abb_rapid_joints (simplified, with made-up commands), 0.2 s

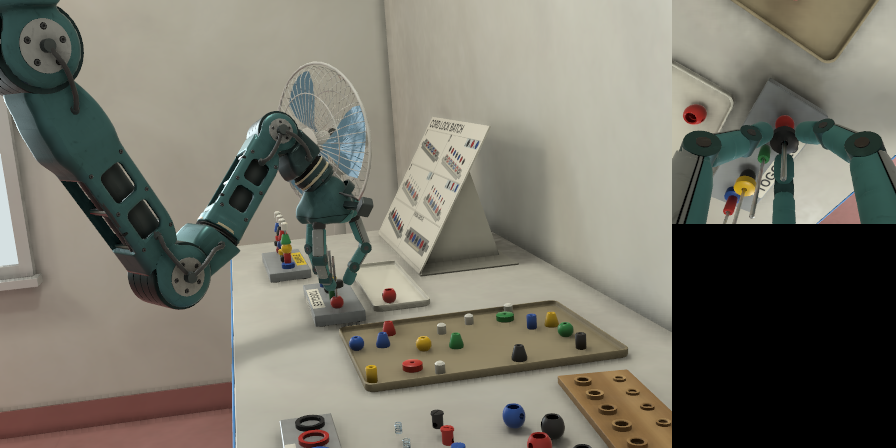R joints -30 21 115 -23 -100 -155, 468 177 849, 2 1 -100, -100 10 -2, 25, tips 0 -20 152, 18 10 152, -18 11 152. Torso joints 588. Base. Camera 182 -1030 1163, 23 96 -18, 96 -25 -9
MoveAbsJ [-30.2,20.9,114.8,-22.5,-99.5,-155.2], v10, fine, tool0;
g_MoveTo 24.5;
Set_thumb [0.0,-20.0,152.4];
Set_index [17.9,10.3,152.3];
Set_middle [-18.2,10.5,152.2];
Set_torso [587.7];
Set_base [0.0,0.0,0.0];

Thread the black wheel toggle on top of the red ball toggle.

MoveAbsJ [-30.2,24.7,117.5,-23.1,-105.5,-157.7], v200, fine, tool0;
g_MoveTo 28.5;
Set_thumb [0.0,-22.6,152.4];
Set_index [19.9,11.3,152.3];
Set_middle [-20.2,11.5,152.2];
Set_base [-0.1,0.0,0.0];
